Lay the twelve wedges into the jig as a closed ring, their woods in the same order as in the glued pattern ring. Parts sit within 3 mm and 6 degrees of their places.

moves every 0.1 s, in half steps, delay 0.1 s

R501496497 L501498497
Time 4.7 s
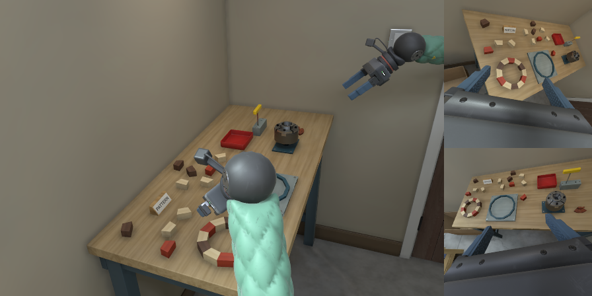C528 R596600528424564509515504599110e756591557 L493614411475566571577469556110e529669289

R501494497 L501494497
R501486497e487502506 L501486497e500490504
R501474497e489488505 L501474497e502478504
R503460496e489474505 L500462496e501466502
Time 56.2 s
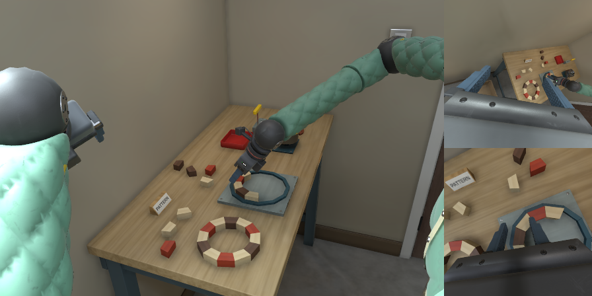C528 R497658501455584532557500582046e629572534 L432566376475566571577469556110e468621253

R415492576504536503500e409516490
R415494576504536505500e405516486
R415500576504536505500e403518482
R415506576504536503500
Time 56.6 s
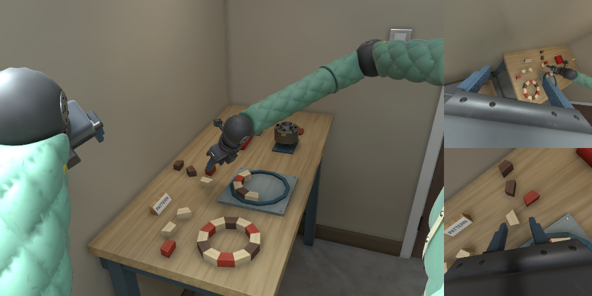C528 R479657518463582544576500565046e612575532 L432566376475566571577469556110e468621253

R419512572504534503500
R430520562504530503500
R445526551504524503500
R465526532503514501500e437524475
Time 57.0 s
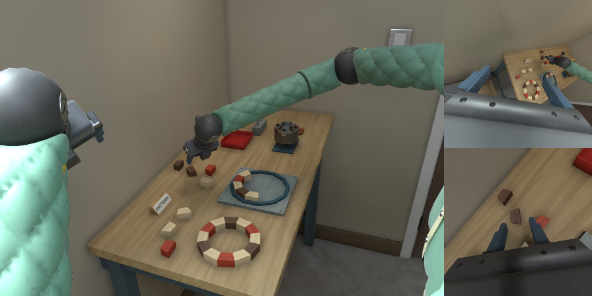C528 R462662533474581553590500544046e596580527 L432567376475566571577469556110e468621253

R485520516503508501500e458514482
R498510505
hold
hold
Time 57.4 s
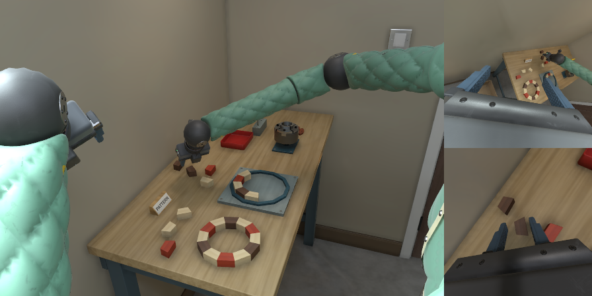C528 R459665535475580555591500541046e592581525 L432566376475566571577469556110e468621253

hold
hold
hold
R502498499
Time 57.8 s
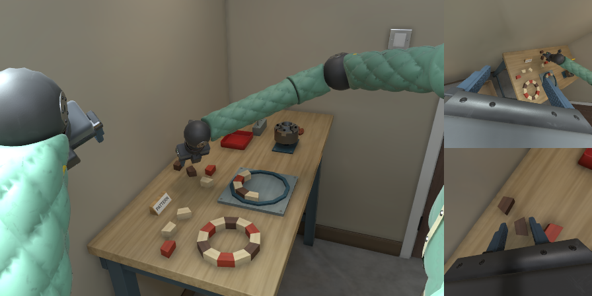C528 R459665535475580555591500541046e592581525 L432567376475566571577469556110e468621253

R503498501
hold
hold
hold
R504516498
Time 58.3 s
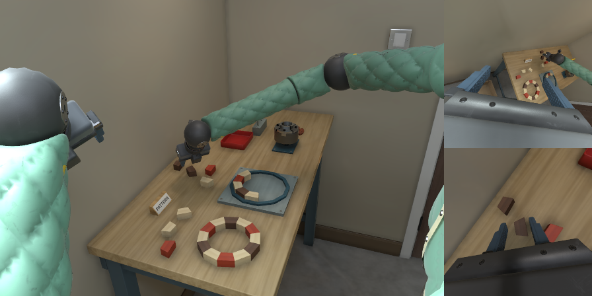C528 R459665535475580555591500541046e592581525 L432566376475566571577469556110e468621253

R505532497
R505538497
R504528498500500500460
R502516499500500500460
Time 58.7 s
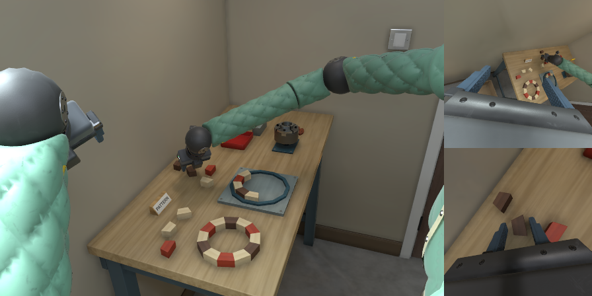C528 R460672535475580555591500541043e592584524 L432567376475566571577469556110e468621253

R502504499500500500460
R502498499500500500490
R502498499500500500490
R502498499500500500490
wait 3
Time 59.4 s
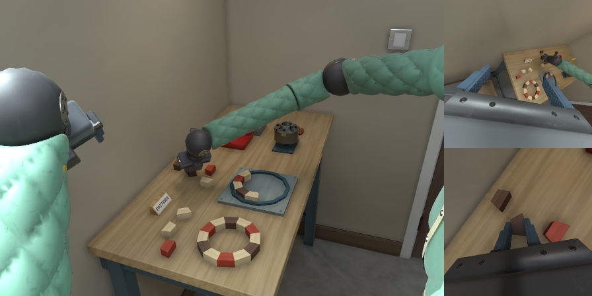C528 R460673535476580555591500541027e591585524 L432566376475566571577469556110e468621253

R502488499
R504476498500498500500
R516460497500490500500
R534454493500480500500
R551456491501470502500e561470526
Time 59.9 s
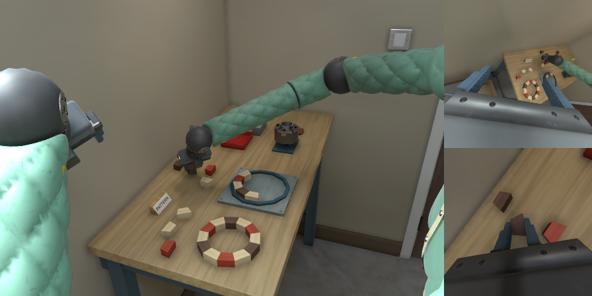C528 R462668535473580554589499545027e597581527 L432567376475566571577469556110e468621253

R558466488500464500500
R558474488500464500500
R558478488498464501500
R559482485498462501500
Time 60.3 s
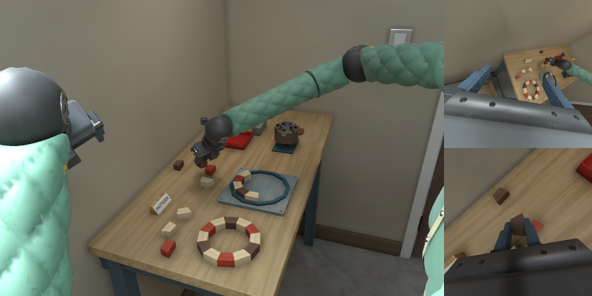C528 R473661532461580546576500565027e614575532 L432566376475566571577469556110e468621253

R560484487500462500500
R561486484500462500500e567474510
R561488484500462500500e563474507
R559488485500462500500e563474506
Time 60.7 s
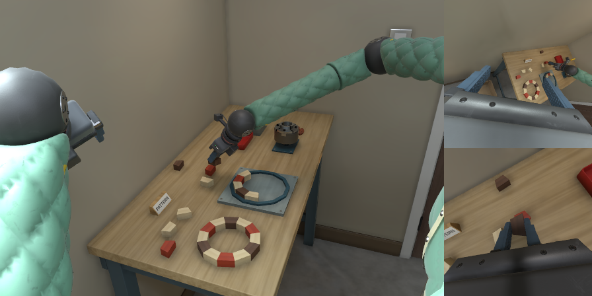C528 R486658529449580532553500585027e631569535 L432566376475566571577469556110e468621253

R561490484500462500500
R560490482500464500500
R560494482499464498500
R561496484497462499500
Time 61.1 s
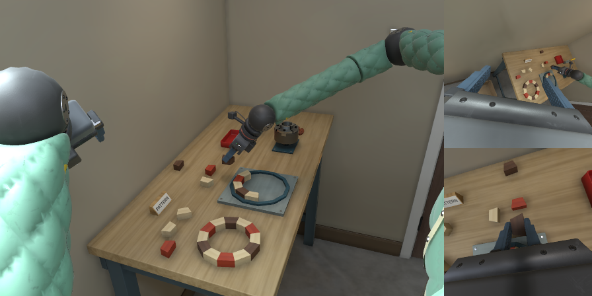C528 R498657526443580520532499595027e647564535 L432566376475566571577469556110e468621253

R563496483498462501500
R565500482500462500500e547478495
R562504481500464500500e536476496
R557510484500466500500
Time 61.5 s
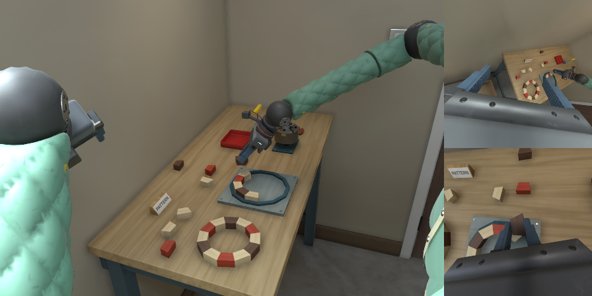C528 R510657523440580503505500600027e659559534 L432566376475566571577469556110e468621253

R549516486500470500500
R532518489500480500500
R519518493500488500500
R508510494
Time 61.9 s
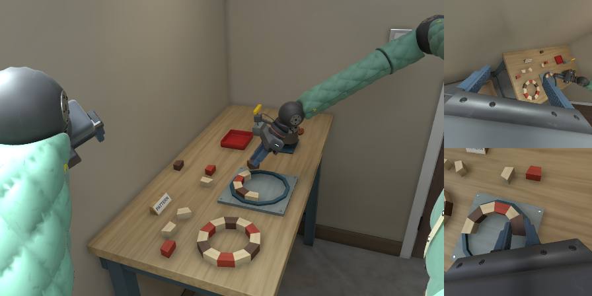C528 R519661521440579492487500599027e664558533 L432566376475566571577469556110e468621253

R503502496
hold
hold
hold
hold
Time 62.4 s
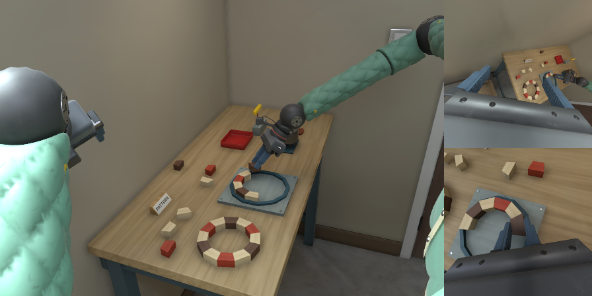C528 R520662521440580492486500599027e664558533 L432566376475566571577469556110e468621253

R500496496
R499496494
hold
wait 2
R501506497
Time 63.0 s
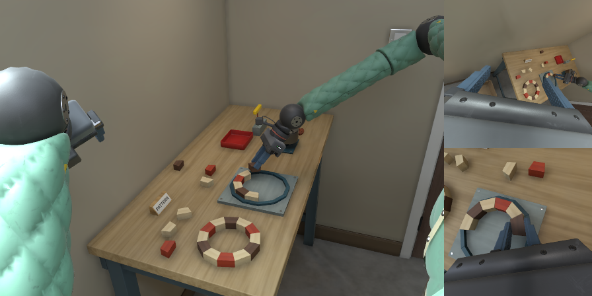C528 R519662521440580492486500599027e664558533 L432566376475566571577469556110e468621253

R501516497
R499526498
R497528499
R497522499
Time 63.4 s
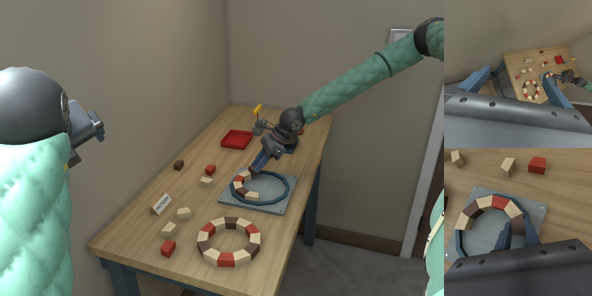C528 R519667521440580491486500599027e662560533 L432566376475566571577469556110e468621253

R500512500500500500519
R500502500
R501500497
R500498496502500499500
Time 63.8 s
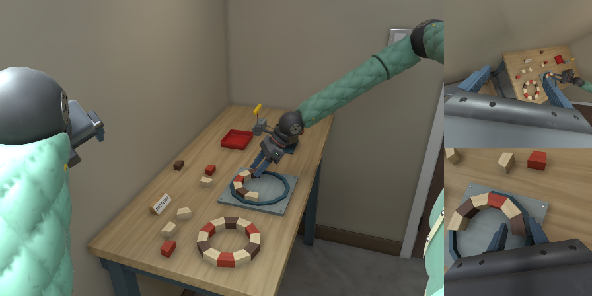C528 R519670521440580491486500599046e661561533 L432566376475566571577469556110e468621253

hold
hold
R501496497
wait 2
R501486497
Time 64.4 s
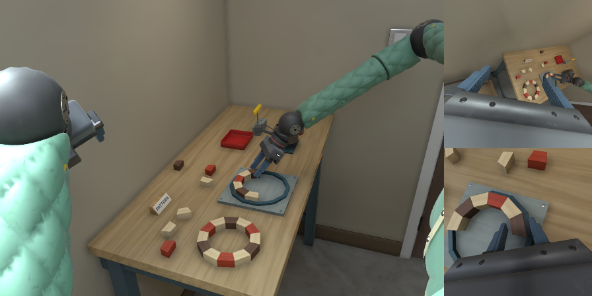C528 R519670521440580492486500599046e661561533 L432566376475566571577469556110e468621253

R499474494
R488458479500494500500
R473452462500486500500e472490507
R454458436500478500500e445492511
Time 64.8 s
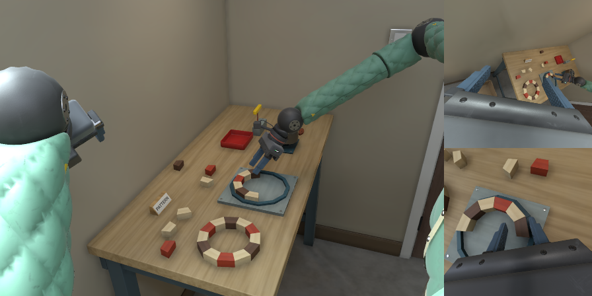C528 R516663518441580489482500598046e660559533 L432566376475566571577469556110e468621253

R437468415500472500500e422498513
R430478405501468497500
R427482404501466497500
R429486403500466500500
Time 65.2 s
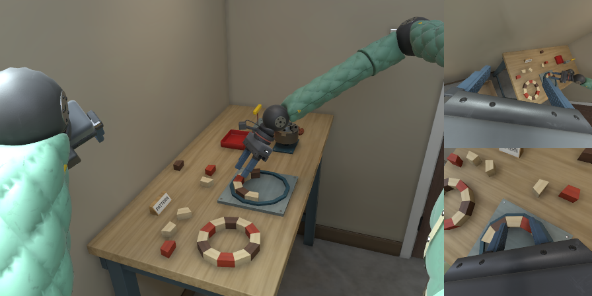C528 R502658500446581477461500592046e644559535 L432567376475566571577469556110e468621253

R432488404500468500500e390510502
R432490399500466500500
R431490402502466499500
R432494404502466499500
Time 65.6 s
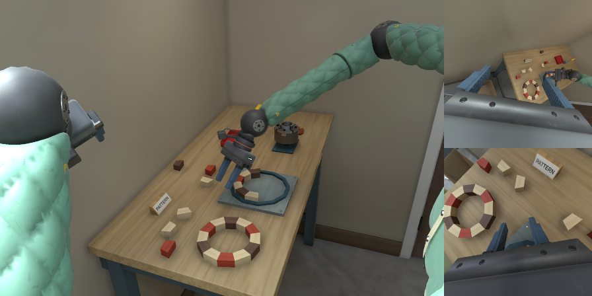C528 R488657480453581465440500580046e624561535 L432566376475566571577469556110e468621253

R430496405500466500500e383522483
R432500404500468500500e381520477
R433500406502468499500e380524471
R435502405502466499500e382528466
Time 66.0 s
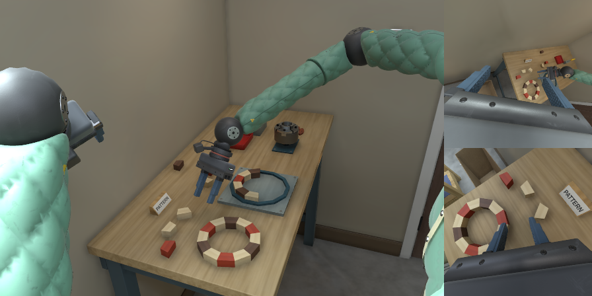C528 R473657461463581455423500563046e602565531 L432567376475566571577469556110e468621253

R433504406500466500500e383534459
R431508407500468500500e385534453
R435512409500468500500
R444518420502472499500
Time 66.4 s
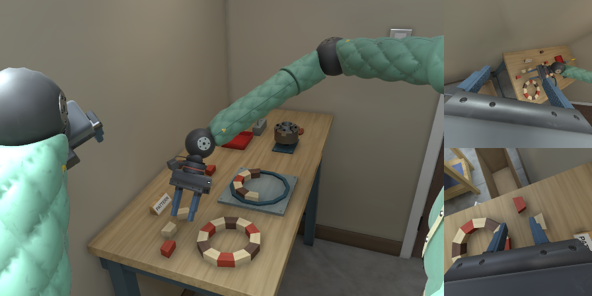C528 R459660442475582448410500543046e579570523 L432567375475566571577469556110e468621253

R454520436501478502500
R473520462501486502500
R488518479
R500508496500498500500
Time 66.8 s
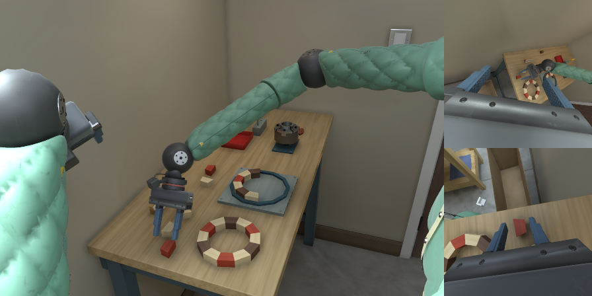C528 R452664432481582446405500532046e569575516 L432567375475566571577469556110e468621253

R503502501
hold
hold
hold
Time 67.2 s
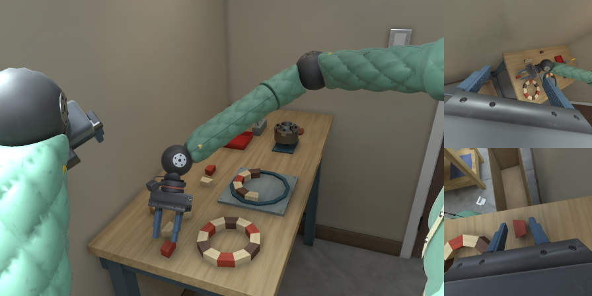C528 R451665432482582446405500532046e568576516 L432567375475566571577469556110e468621253

hold
hold
R504496505
hold
hold
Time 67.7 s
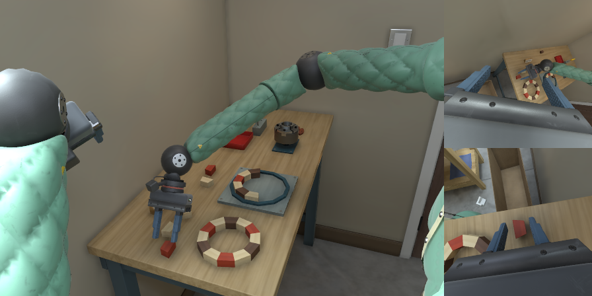C528 R452665433482582446405500532046e569576516 L432567375475566571577469556110e468621253

hold
R504516500
R507534501
R507538501
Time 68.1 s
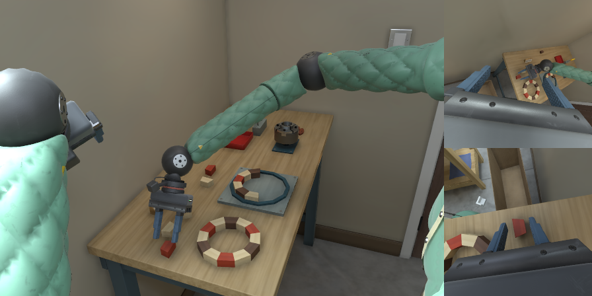C528 R452669432482582446405500532046e569578516 L432567375475566571577469556110e468621253

R503526501501500502460
R503516501500500500460
R503506501500500500460
hold
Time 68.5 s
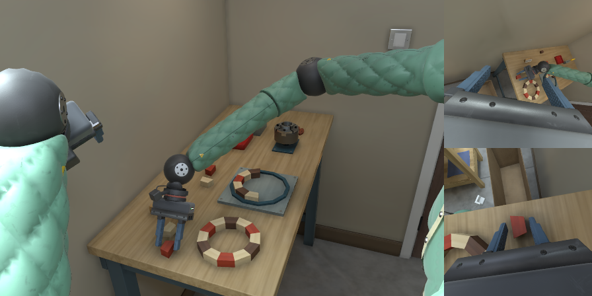C528 R452673433482582446405500532046e568581515 L432567375475566571577469556110e468621253

hold
hold
R502496499500500500473
hold
hold
